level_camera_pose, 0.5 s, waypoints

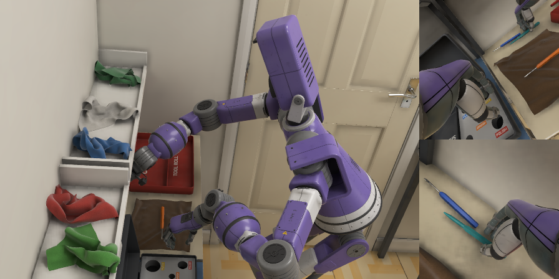R -228 1286 1322, 0 100 0, -100 0 -6, 21, tips 15 29 124, 21 65 125, 4 65 125, -13 65 121. L 20 1192 1068, 0 100 0, 100 0 -6, 30, tips 16 -24 125, 21 -69 125, 4 -69 125, -13 -70 122. Base. Camera 1305, 6 59 80, 100 -9 0
R443821581500600500400500494021t500500500i500500500m500500500r500500500 L505798517500600500600500494030t500500500i500500500m500500500r500500500 B500500500

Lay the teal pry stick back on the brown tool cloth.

R443823580500600500400500494021t499500500r500499500 Li501500500
